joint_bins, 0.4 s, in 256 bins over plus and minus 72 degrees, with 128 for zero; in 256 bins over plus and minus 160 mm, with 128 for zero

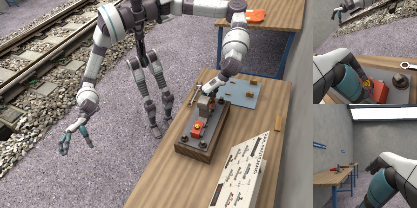R joints 3 36 22 115 -19 -47 90, 613 -669 275, 77 -22 -60, 21 -79 57, 119, tips 21 -14 152, 30 130 154, 6 130 155. L joints 97 47 -97 94 117 -56 -67, 659 133 193, 1 0 -100, 17 99 0, 9, tips 26 -36 153, 24 -75 155, 9 -56 79. Torso joints 520. Base. Camera 1362 -418 1112, -67 20 -71, 44 88 -17

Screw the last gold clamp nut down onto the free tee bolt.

128 128 128 128 128 128 128 255 128 128 128 128 128 128 128 128 128 129 111 129 108 133 83 67 0 129 133 130 127 122 130 128 128 128 128 128 128 128
